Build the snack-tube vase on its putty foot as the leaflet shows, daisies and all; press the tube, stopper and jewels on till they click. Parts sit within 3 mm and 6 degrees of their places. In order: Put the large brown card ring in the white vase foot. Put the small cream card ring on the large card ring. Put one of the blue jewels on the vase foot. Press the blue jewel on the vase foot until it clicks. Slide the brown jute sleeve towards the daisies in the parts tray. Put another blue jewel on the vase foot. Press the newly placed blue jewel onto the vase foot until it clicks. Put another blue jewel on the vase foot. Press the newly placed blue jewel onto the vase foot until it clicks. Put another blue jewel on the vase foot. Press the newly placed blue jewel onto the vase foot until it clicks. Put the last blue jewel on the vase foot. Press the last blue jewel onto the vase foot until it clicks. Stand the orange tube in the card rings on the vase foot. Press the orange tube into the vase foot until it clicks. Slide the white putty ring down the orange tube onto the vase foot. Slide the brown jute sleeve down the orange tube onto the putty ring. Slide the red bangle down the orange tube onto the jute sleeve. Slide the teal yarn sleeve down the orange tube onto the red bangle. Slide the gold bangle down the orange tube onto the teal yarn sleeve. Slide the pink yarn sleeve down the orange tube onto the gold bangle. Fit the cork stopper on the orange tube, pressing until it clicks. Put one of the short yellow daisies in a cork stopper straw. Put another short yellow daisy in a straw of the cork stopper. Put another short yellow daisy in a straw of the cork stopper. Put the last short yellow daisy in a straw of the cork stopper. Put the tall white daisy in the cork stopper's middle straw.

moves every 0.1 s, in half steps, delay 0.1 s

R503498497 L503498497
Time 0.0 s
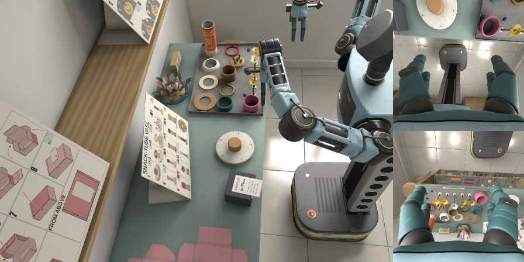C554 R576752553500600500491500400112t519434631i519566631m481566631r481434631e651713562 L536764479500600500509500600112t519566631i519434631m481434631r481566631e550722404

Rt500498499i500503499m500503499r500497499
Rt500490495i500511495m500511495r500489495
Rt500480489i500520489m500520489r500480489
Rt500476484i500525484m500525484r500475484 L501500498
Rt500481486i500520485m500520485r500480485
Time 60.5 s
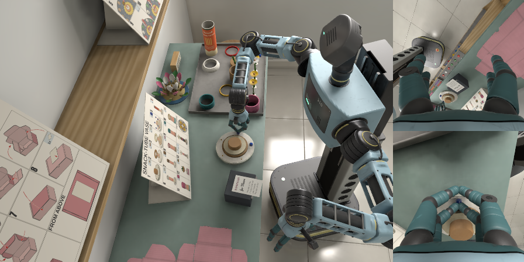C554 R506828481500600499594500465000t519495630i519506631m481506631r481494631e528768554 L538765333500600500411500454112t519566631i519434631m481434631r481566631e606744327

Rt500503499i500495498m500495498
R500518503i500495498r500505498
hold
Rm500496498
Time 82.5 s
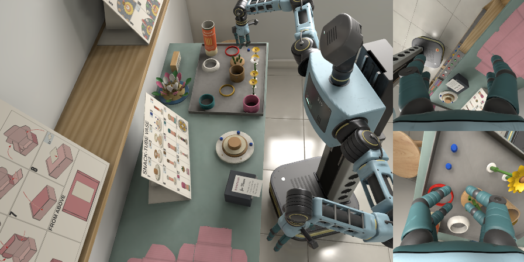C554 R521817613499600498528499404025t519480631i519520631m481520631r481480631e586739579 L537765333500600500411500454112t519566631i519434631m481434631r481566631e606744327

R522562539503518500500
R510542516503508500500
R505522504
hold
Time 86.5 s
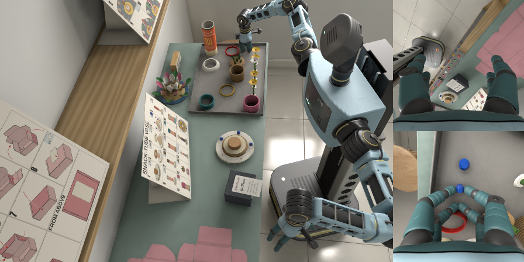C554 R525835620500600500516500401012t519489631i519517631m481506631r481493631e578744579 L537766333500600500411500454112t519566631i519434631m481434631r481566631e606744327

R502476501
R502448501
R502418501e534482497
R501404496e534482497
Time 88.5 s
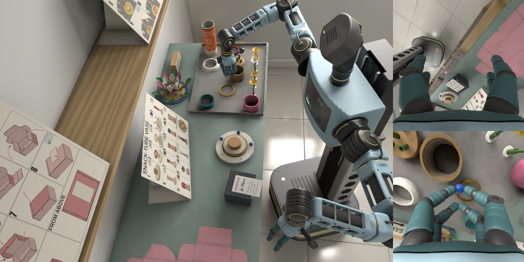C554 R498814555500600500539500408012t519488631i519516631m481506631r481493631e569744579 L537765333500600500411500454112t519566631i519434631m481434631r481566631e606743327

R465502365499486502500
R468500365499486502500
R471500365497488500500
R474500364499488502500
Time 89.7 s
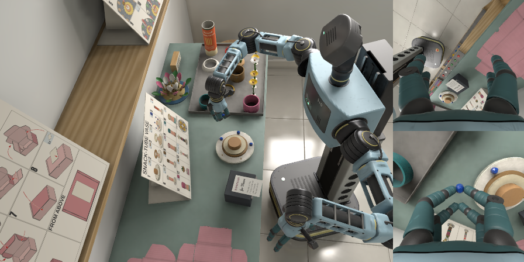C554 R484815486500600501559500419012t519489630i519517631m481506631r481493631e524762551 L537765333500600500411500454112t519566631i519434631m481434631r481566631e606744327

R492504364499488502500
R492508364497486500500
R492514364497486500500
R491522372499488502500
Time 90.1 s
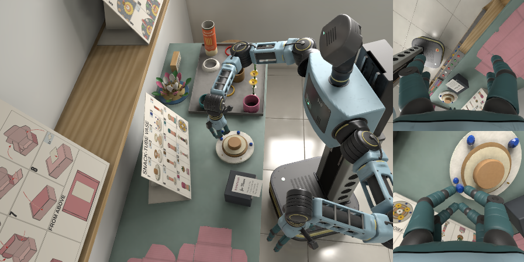C554 R482816463501600501565500424012t519489630i519517631m481506631r481493631e514764532 L537766333500600500411500454112t519566631i519434631m481434631r481566631e606744327

R493534400499490502500
R496540431497492503500
R499532465497496503500
hold
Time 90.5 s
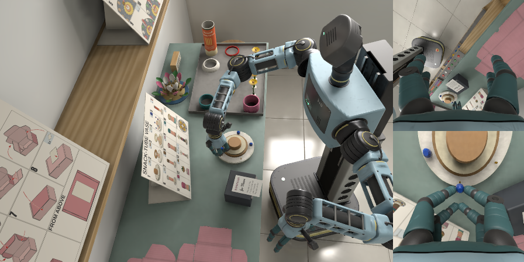C554 R480821444501600501570500428012t519489630i519517631m481506631r481493631e512766514 L537766333500600500411500454112t519566631i519434631m481434631r481566631e606744327

hold
R500502503
hold
hold
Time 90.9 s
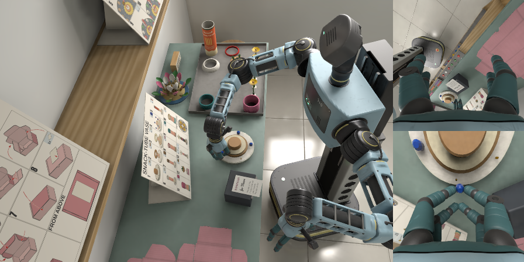C554 R480823442500600500570500429012t519489630i519517631m481506631r481493631e512767512 L537766333500600500411500454112t519566631i519434631m481434631r481566631e606744327

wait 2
R502498504
Rt500502500i500493497
R502498504
hold
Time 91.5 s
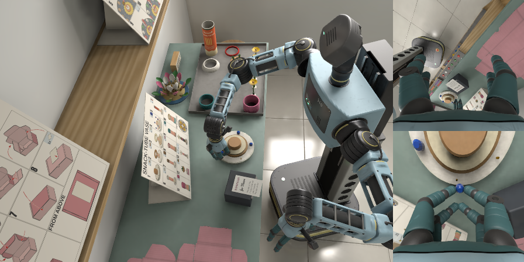C554 R480823442500600500570500429012t519488631i519516631m481506631r481493631e512767512 L537766333500600500411500454112t519566631i519434631m481434631r481566631e606744327

hold
R502510507t500505498i500495499
R501520511
R501526514
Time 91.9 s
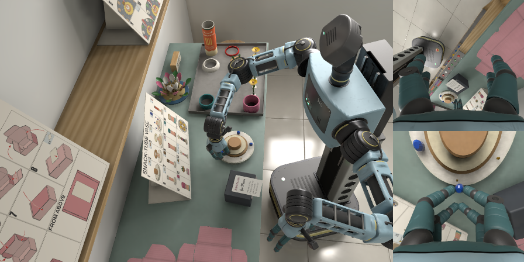C554 R480824443500600500570500429012t519488631i519516631m481506631r481493631e512767513 L537766333500600500411500454112t519566631i519434631m481434631r481566631e606744327

R501526514
R502524510
R502520507
R502518504
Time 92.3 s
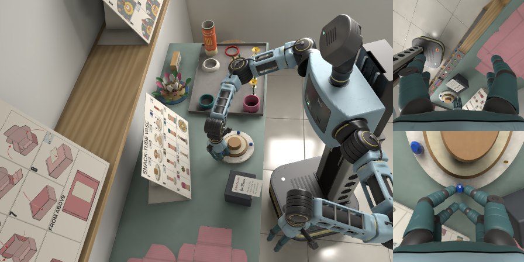C554 R480829444500600500570500429012t519488631i519516631m481506631r481493631e513769514 L537766333500600500411500454112t519566631i519434631m481434631r481566631e606744327

R502516501
R502510501
hold
hold
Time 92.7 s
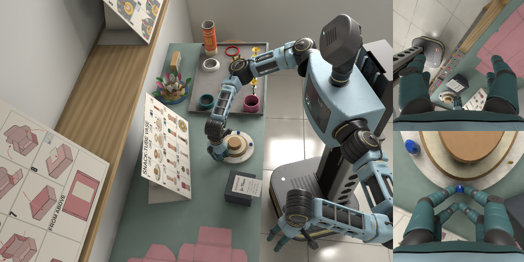C554 R480831444500600500570500429012t519488631i519516631m481506631r481493631e513770514 L537766333500600500411500454112t519566631i519434631m481434631r481566631e606744327

hold
Rt500502500i500497499m500498499r500502499
Rt500499500i500499500m500499500r500499500
Rt500498500i500502500m500502500r500498500
Rt500496500i500504500m500504500r500496500
Rt500494500i500506500m500510500r500491500
Rt500496500i500504500
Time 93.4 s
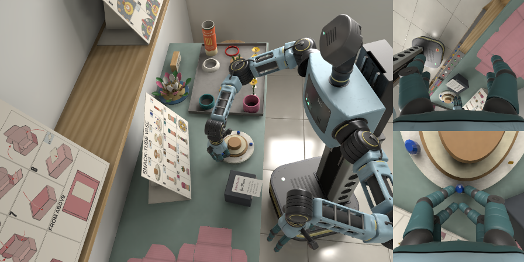C554 R480831444500600500570500429016t519486631i519518631m481508631r481491631e513770514 L537766333500600500411500454112t519566631i519434631m481434631r481566631e606744327

Ri500499500m500507500r500493500
Ri500496500
R503492503
R504480501
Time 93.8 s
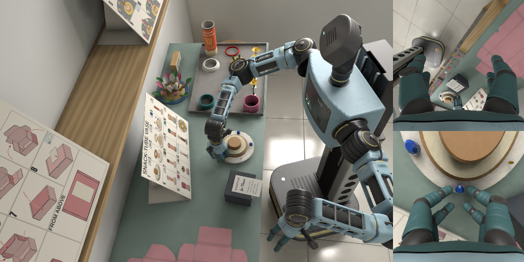C554 R480831444500600500570500429022t519482631i519520631m481517631r481483631e513770514 L537766333500600500411500454112t519566631i519434631m481434631r481566631e606744327

R506474500t500505500i500494500m500496500r500505500
Rr500505500
Rt500505500i500494500m500496500
R502496501t500505500i500494500m500496500r500505500
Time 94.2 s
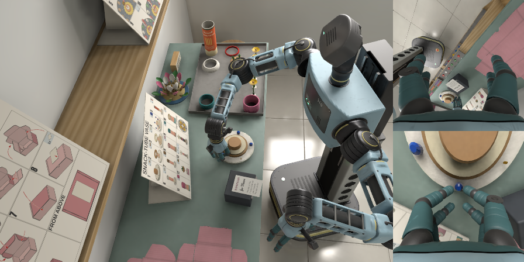C554 R481828444500600500570500429013t519486631i519515631m481515631r481485631e513769514 L537766333500600500411500454112t519566631i519434631m481434631r481566631e606744327

Rt500505500i500494500m500496500r500505500
Rt500505500i500494500m500496500r500505500
Rt500505500i500494500m500496500r500505500
Rt500505500m500496500r500505500
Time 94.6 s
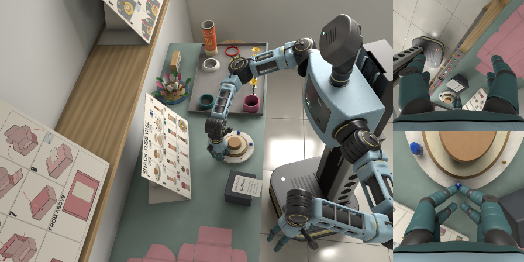C554 R481828444500600500570500429001t519491631i519508631m481510631r481491631e513769514 L537766333500600500411500454112t519566631i519434631m481434631r481566631e606744327

R502502501m500496500
R502508501t500502500i500497499m500499500r500501500
R503516503t500505498i500492497m500495498r500506498
R502520504t500510495i500484492m500487494r500514493
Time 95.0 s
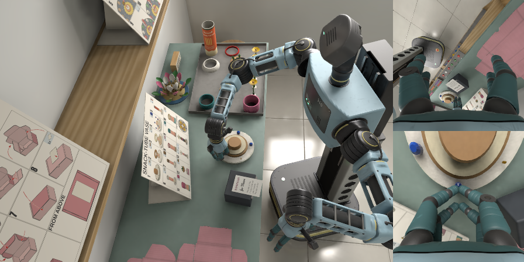C554 R481828444500600500570500429000t519494632i519507632m481508631r481494632e513769514 L537766333500600500411500454112t519566631i519434631m481434631r481566631e606744327

R503522503t500521487i500467478m500471481r500529480
Rt500517491i500473484m500477487r500523486
Rt500512494i500479489m500483491r500516491
Rt500508496i500485493m500490495r500510495
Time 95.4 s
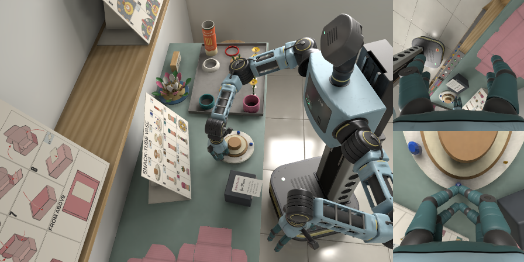C554 R481829444500600500570500429000t519495631i519506632m481506631r481496630e513769513 L538766333500600500411500454112t519566631i519434631m481434631r481566631e606744327

Rt500506498i500488495m500493497r500507497
R502518504
R500512506
R502488513
R503460524
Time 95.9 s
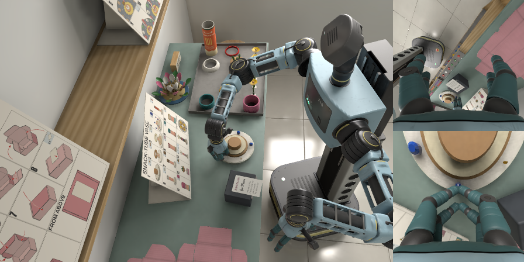C554 R481829444500600501570500429000t519494631i519506632m481507631r481495631e513769513 L538766333500600500411500454112t519566631i519434631m481434631r481566631e606744327

R510434553t500501499i500494497m500497498r500502498
R515420581499502502500t500492500i500506499m500506500r500492500
R520428609500504500500t500487500i500513499m500512500r500486500
R521442626t500488500i500514500m500512501r500486501
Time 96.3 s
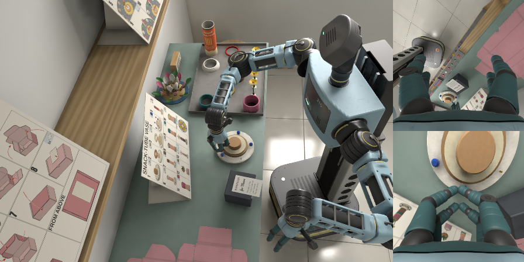C554 R482819453499600500570500428001t519491631i519507631m481509631r481492631e513766522 L537766333500600500411500454112t519566631i519434631m481434631r481566631e606744327

R520458633501504498500t500492500r500490500
R522468637i500505500
R522476640501504498500m500502500
R524478641
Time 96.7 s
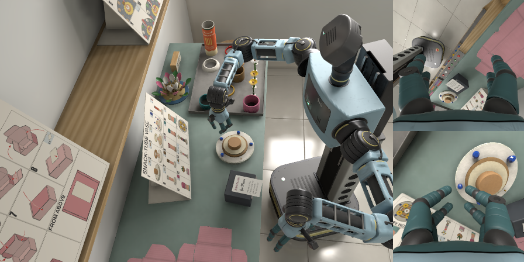C554 R485812475499600499568500427023t519480631i519520631m481519631r481480631e518763541 L537766333500600500411500454112t519566631i519434631m481434631r481566631e606744327

R524480641503504497500
R524480641503504497500
R527480641501504498500
R530480641501504498500
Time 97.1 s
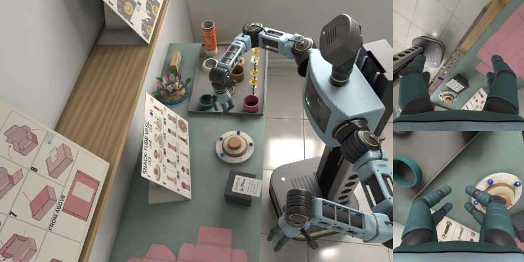C554 R489809498499600500566500425024t519480631i519520631m481520631r481480631e530759559 L537765333500600500411500454112t519566631i519434631m481434631r481566631e606744327

R534480639501504498500
R535480638501504498500
R539480636501504498500
R542480636501504498500
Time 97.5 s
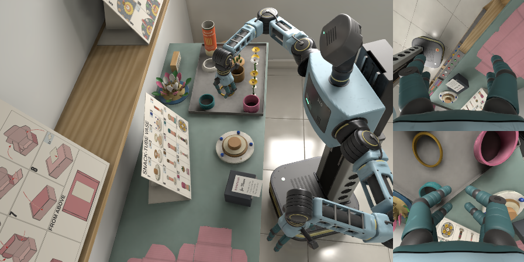C554 R494805521500600499565500424024t519480631i519520631m481520631r481480631e548752572 L537765333500600500411500454112t519566631i519434631m481434631r481566631e606744327

R543478634
R546480634501504498500
R550480632e605466513
R552480631501504498500
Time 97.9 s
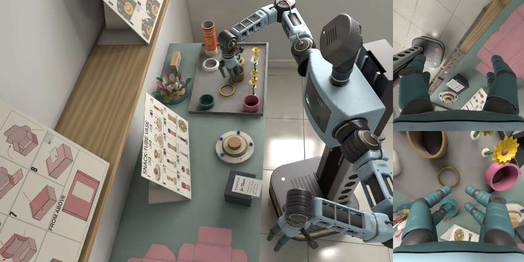C554 R501802543500600499563500422024t519480631i519520631m481520631r481480631e567744579 L537765333500600500411500454112t519566631i519434631m481434631r481566631e606744327

R556480629500504500500
R557480627501504498500
R561480626503504500500
R562480624503504500500e574484487
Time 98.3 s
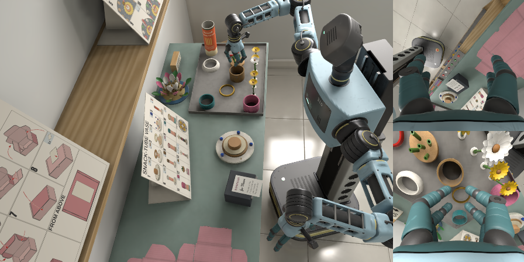C554 R510799565500600499561499421024t519480631i519520631m481520631r481480631e583739579 L537765333500600500411500454112t519566631i519434631m481434631r481566631e606744327

R565480624503504500500e564492486
R565480624501504498500
R565484624501504498500
R565490624500504500500
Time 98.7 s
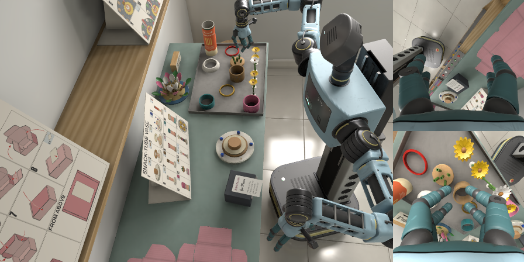C554 R521795589500600499559499420024t519480631i519520631m481520631r481480631e597737576 L537765333500600500411500454112t519566631i519434631m481434631r481566631e606744327

R565508621502504501500
R563528617503504500500
R556560603503504500500e504514501
R545586586e496520505
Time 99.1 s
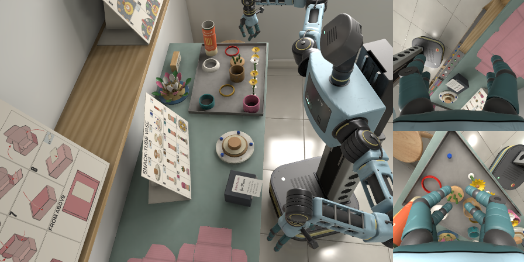C554 R531797606500600499558499418024t519480631i519520631m481520631r481480631e600736575 L538765333500600500411500454112t519566631i519434631m481434631r481566631e606744327

R530612560e488528508
R520622538e477526512
R510614519e478528510
R505594507
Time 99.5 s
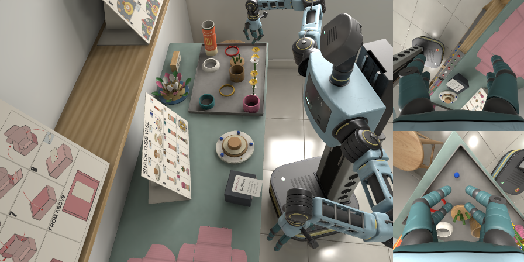C554 R536816616500600499557499418024t519480631i519520631m481520631r481480631e598740576 L537765333500600500411500454112t519566631i519434631m481434631r481566631e606744327

R502560501
hold
hold
hold
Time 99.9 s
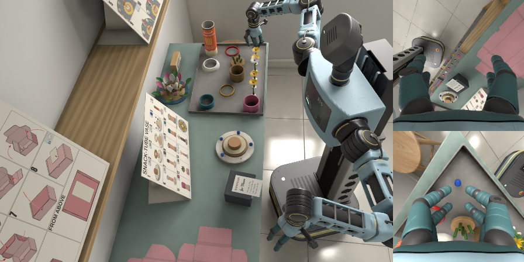C554 R536825617500600500557500418024t519480631i519520631m481520631r481480631e596743577 L537765333500600500411500454112t519566631i519434631m481434631r481566631e606743327

R500500497
hold
R498508499500502500500
R497524500
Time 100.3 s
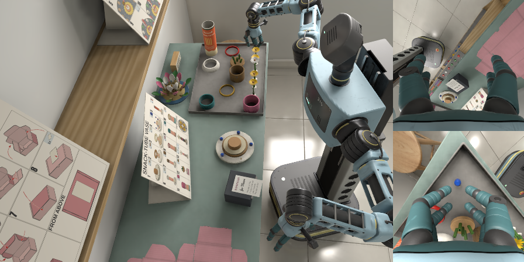C554 R536826617500600500557500418024t519480631i519520631m481520631r481480631e596743577 L537765333500600500411500454112t519566631i519434631m481434631r481566631e606743327

R497536500
R498542499
R500540500
R501534498
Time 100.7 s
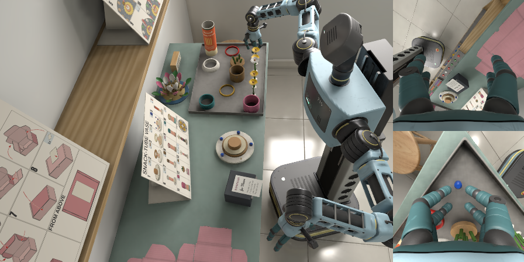C554 R536833617500600500556500417024t519480631i519520631m481520631r481480631e593744578 L537765333500600500411500454112t519566631i519434631m481434631r481566631e606743327

R501522498
R503512500
hold
hold
